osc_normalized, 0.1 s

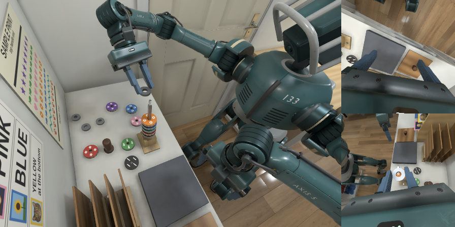R 482 -227 293, -5 71 -71, 100 7 -1, 34. L 435 84 167, 0 0 -100, 0 100 0, 110. Base. Camera 680 88 637, -46 -44 -77, -79 60 13

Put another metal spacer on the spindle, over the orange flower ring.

[-0.007, 0.053, -0.010, 0.000, 0.000, 0.000, 0.53, 0.000, 0.000, 0.000, 0.000, 0.000, 0.000, -1.00, 0.000, 0.000, 0.000]
